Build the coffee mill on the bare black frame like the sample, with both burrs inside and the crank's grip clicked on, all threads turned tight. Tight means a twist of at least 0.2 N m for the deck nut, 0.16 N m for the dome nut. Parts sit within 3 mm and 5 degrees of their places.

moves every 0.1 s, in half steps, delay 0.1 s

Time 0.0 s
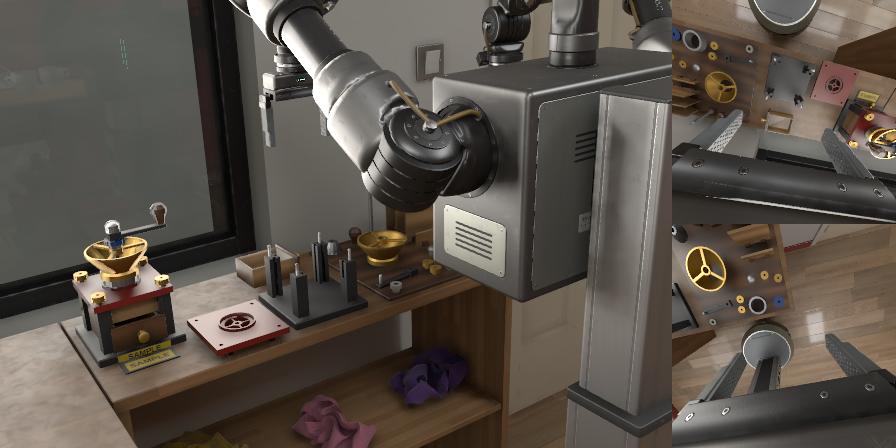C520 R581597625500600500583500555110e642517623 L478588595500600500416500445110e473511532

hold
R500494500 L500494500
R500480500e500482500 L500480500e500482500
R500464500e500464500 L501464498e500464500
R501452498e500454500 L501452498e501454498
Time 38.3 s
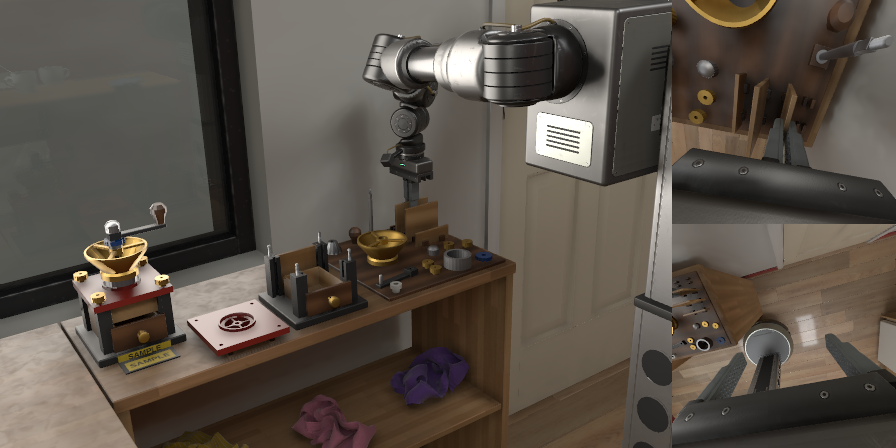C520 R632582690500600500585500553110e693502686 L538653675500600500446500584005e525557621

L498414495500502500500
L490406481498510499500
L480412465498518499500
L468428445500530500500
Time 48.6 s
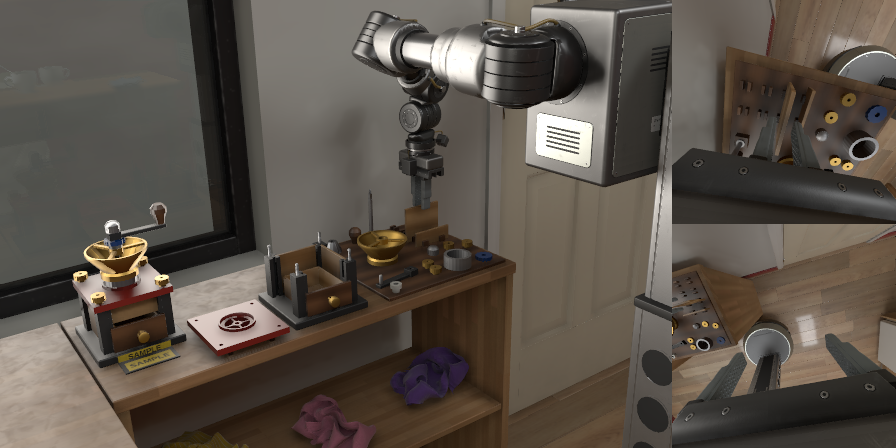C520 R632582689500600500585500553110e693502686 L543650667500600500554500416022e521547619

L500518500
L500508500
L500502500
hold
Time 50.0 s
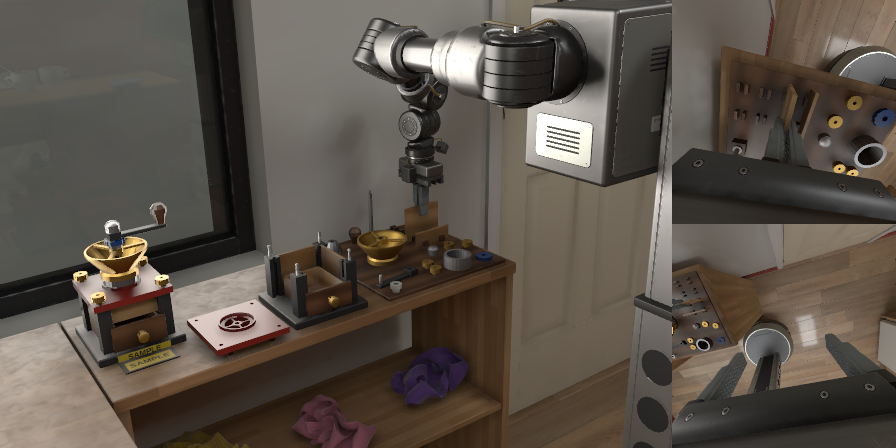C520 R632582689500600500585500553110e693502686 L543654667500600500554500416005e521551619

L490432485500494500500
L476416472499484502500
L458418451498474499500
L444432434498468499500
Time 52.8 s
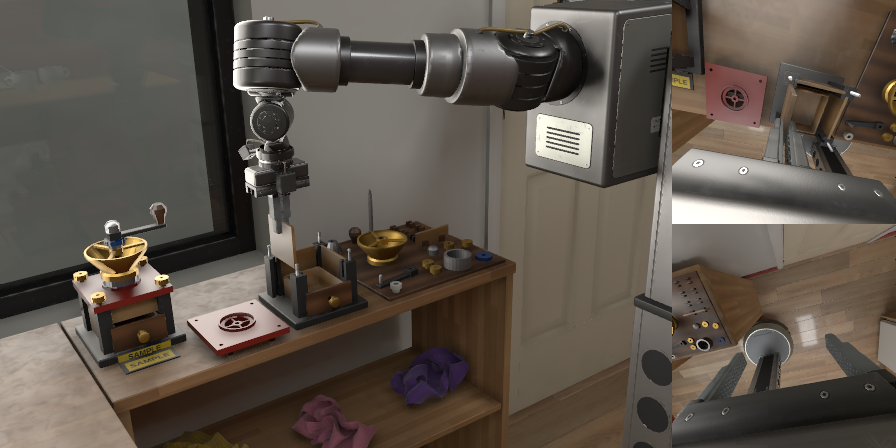C520 R632582690500600500585500553110e693502686 L468628581500600500585500552005e474539524

hold
hold
hold
hold
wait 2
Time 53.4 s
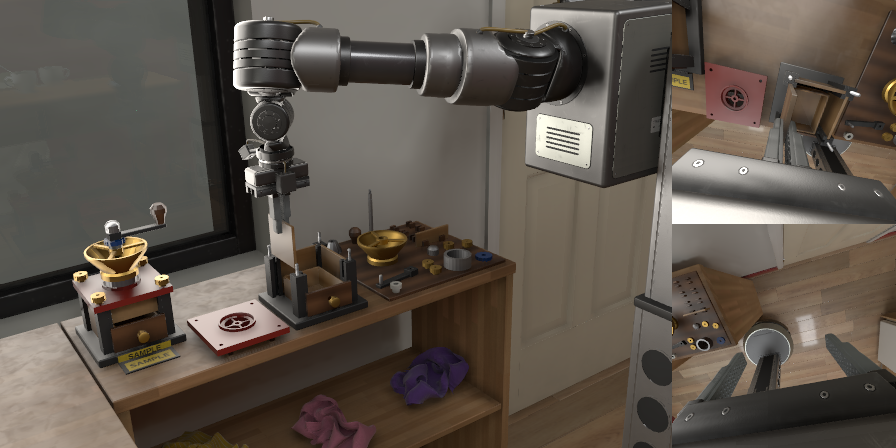C520 R632582689500600500585500553110e693502686 L468628581500600500585500552005e474539524

hold
L500504500
L500508500
L500510500
L500510500
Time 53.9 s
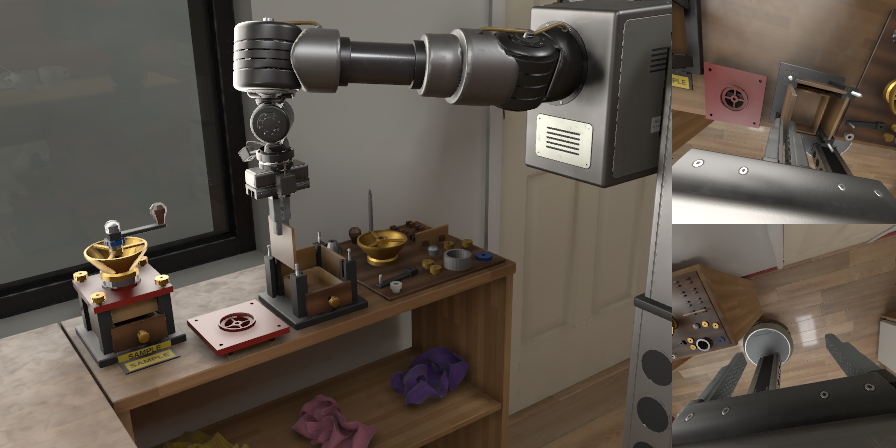C520 R632582689500600500585500553110e693502686 L468629581500600500585500552005e474539524

L500510500501500498500
L500508500
hold
hold
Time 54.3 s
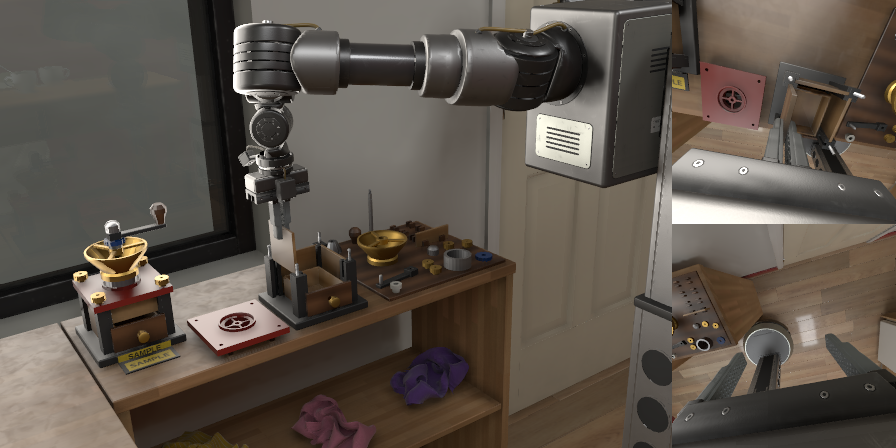C520 R632582689500600500585500553110e693502686 L468631581501600500585499552005e474540525

hold
L502516501
L502536501
L500556500
L500566500500500500500
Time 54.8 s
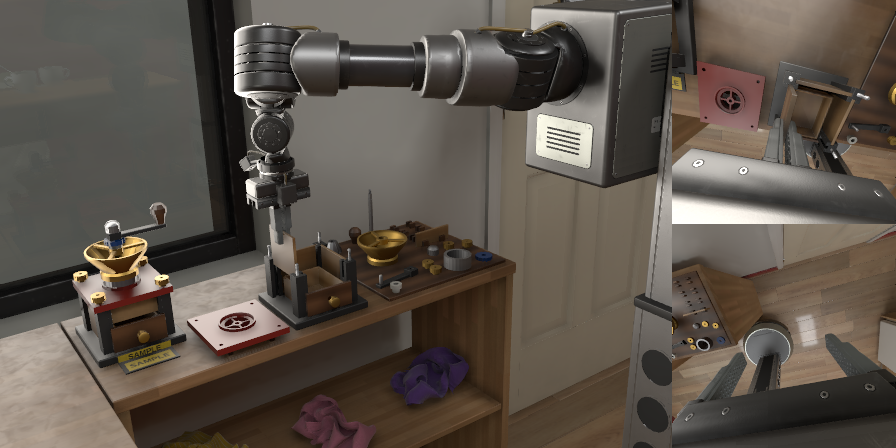C520 R632582689500600500585500553110e693503686 L468635581500600500585500552005e474542526

L500566500
L500556500
L500540500
L500524500
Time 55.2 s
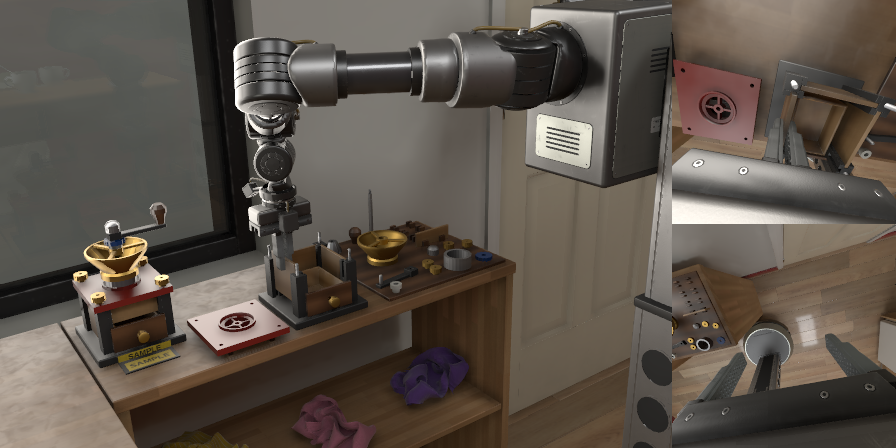C520 R632582689500600500585500553110e693502686 L468649581501600500585500552005e473547529

L500510500
hold
hold
L500502500500500500513
hold
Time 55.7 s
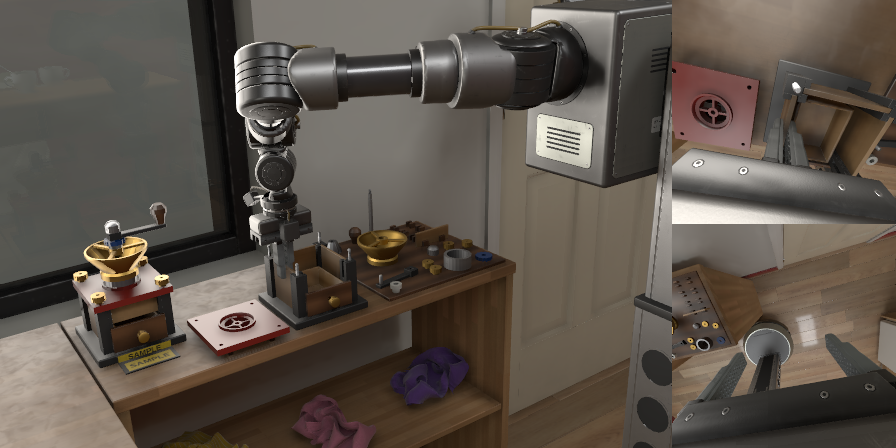C520 R632582689500600500585500553110e693503686 L468652581500600500585500552005e473549530

hold
L500500500
L500490500
L500476500
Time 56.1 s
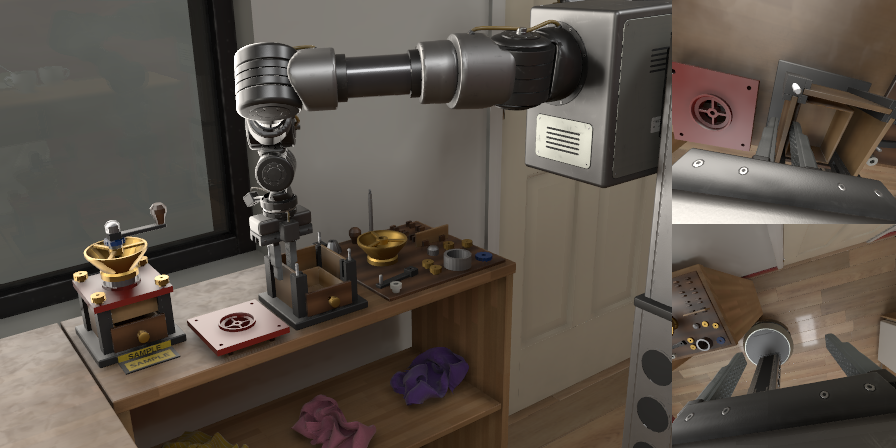C520 R632582689500600500585500553110e693503686 L468652581500600500585500552018e473549530

L508456506500496500504
L518432516498490499500
L536432535498480499500
L556456557500468500500
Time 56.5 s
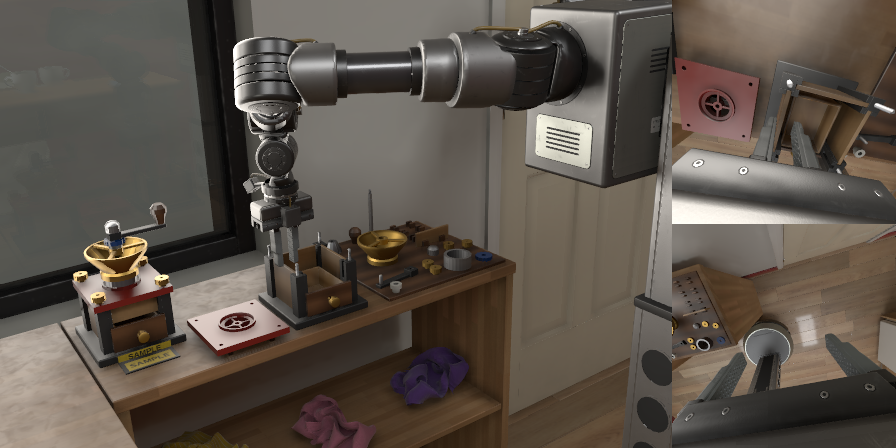C520 R632582689500600500585500553110e693502686 L470643582500600500583500555022e473545529

L571480571500460500500
L575494573498458499500
L576502574498456499500
L576506574500456500500
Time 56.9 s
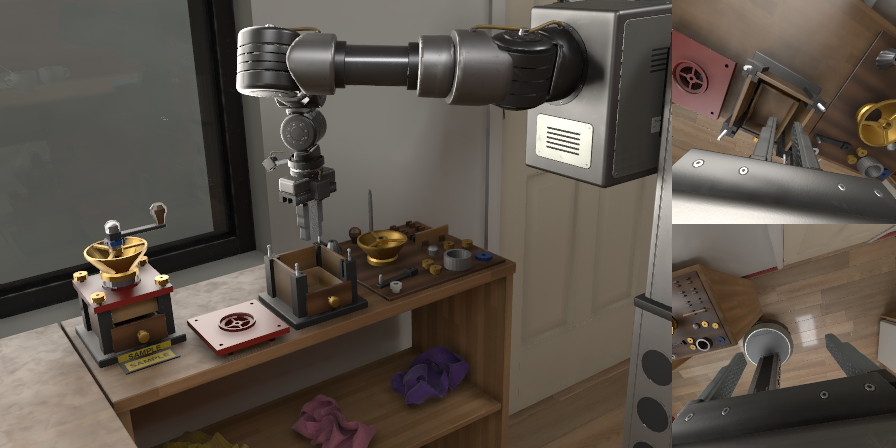C520 R632582689500600500585500553110e693502686 L483637596500600500566500575022e473543541

L575510573500456500500e517504597
L575514573501456498500e520506594
L575518573501456498500
L574520570500458500500
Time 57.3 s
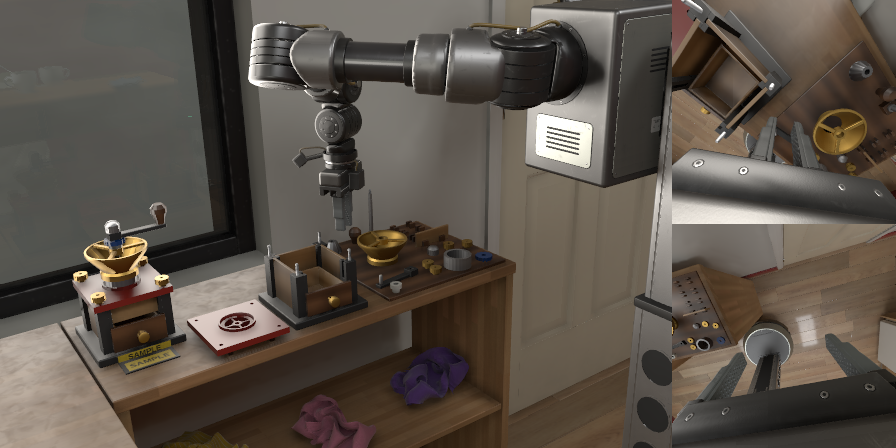C520 R632582689500600500585500553110e693502686 L499639612500600500538500592022e476544562

L575520573500458500500
L575520573500456500500
L575522573500456500500
L574522570500458500500e553522584
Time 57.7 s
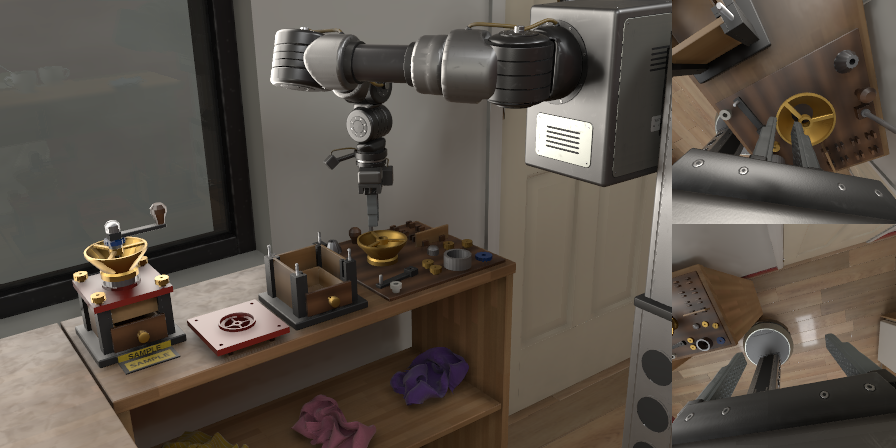C520 R632582689500600500585500553110e693502686 L515643627500600500508500600022e484549582

L574520570500458500500e557522580
L574520570500458500500e562524576
L573520572500458500500e567528571
L573522572502458501500e571526567
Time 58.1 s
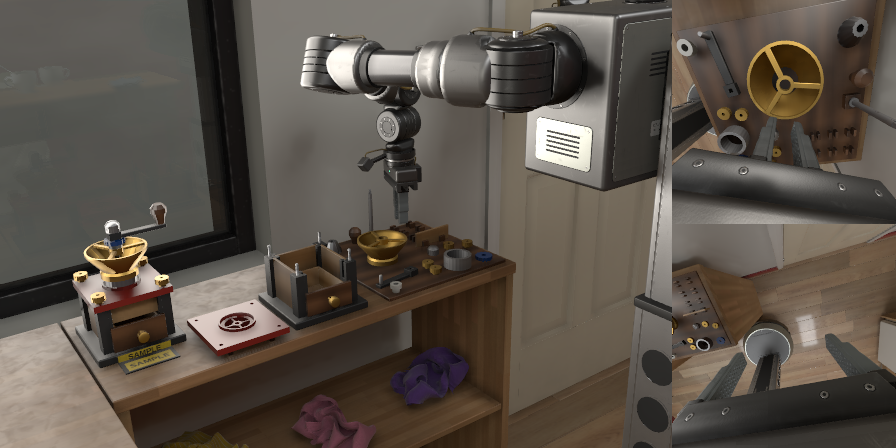C520 R632582689500600500585500553110e693503685 L531648642500600499477501597022e497554599

L568526565502460501500e570530560
L556526557503466499500e561526548
L540528539501476498500
L519524519
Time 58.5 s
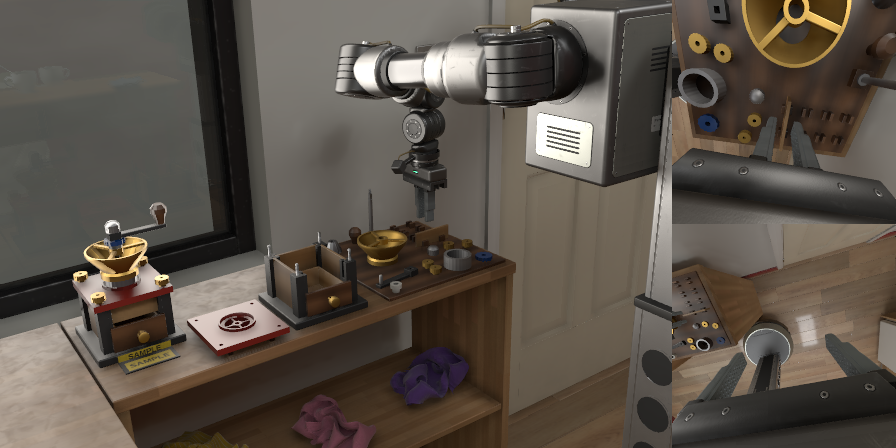C520 R633582690500600500585500553110e693503686 L545653656500600500450500586022e511560612

L506518505500496500500
hold
hold
hold
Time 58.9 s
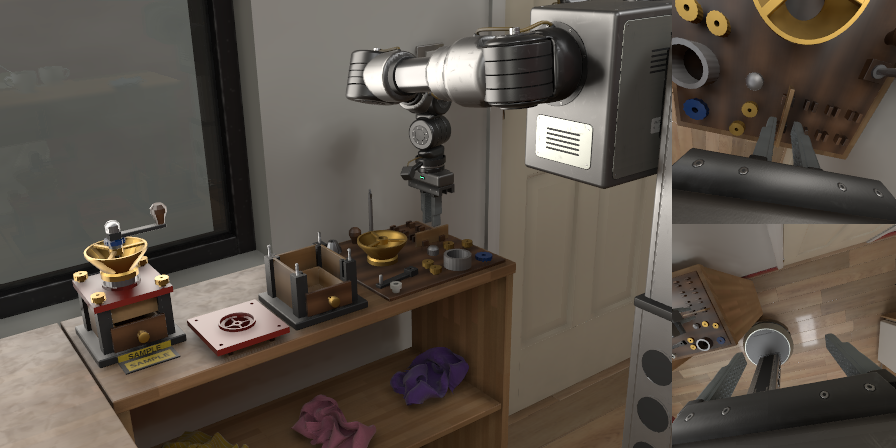C520 R632582689500600500585500553110e693503686 L548657659501600499445501584022e515563615

hold
L500500500
hold
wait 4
L500512500500502500500
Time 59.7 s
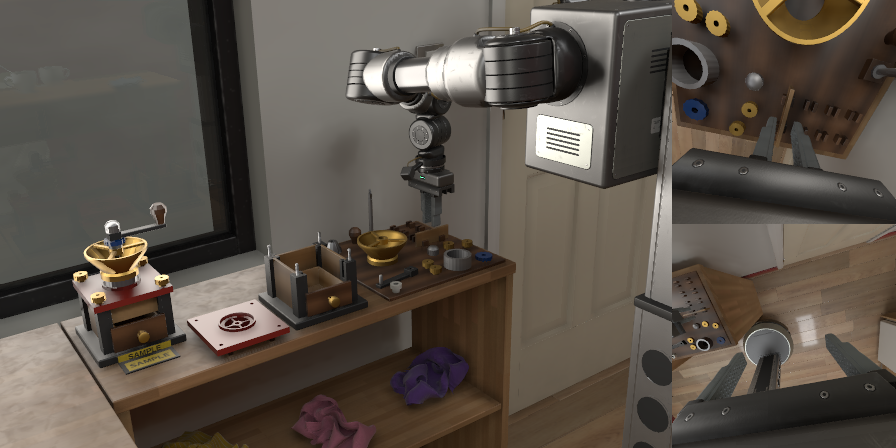C520 R632582689500600500585500553110e693503686 L548657659500600500445501584022e515563615

L500526500502504501500
L500534500
L500534500
L500526500
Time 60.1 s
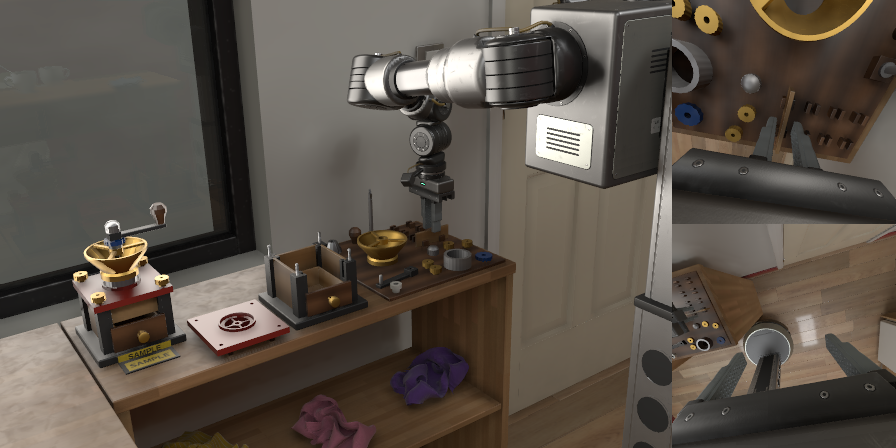C520 R632582689500600500585500553110e693503686 L548662659500600500447500585022e516566615

L500518500
L500508500500500500500
hold
hold
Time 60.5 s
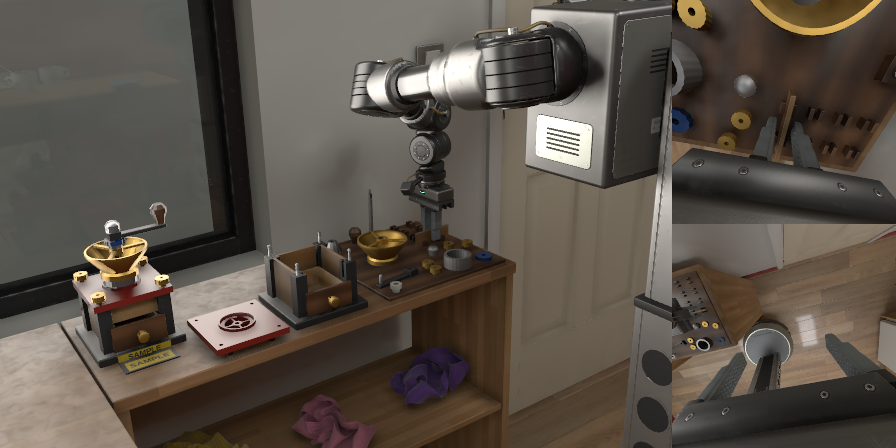C520 R632582689500600500585500553110e693503686 L548666659500600500447500585022e517569615

L500500500500500500478
hold
hold
hold
hold
